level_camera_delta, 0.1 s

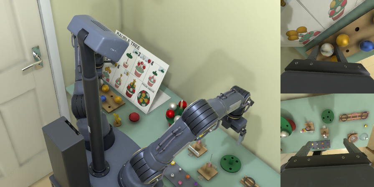R 387 1217 999, 0 100 0, 64 0 -77, 110. L -212 1457 1573, 0 100 0, 5 0 -100, 55. Base. Camera 1497, 1 70 71, 100 -2 0

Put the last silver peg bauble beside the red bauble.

R500500500 L500500500500500500460 B500500500
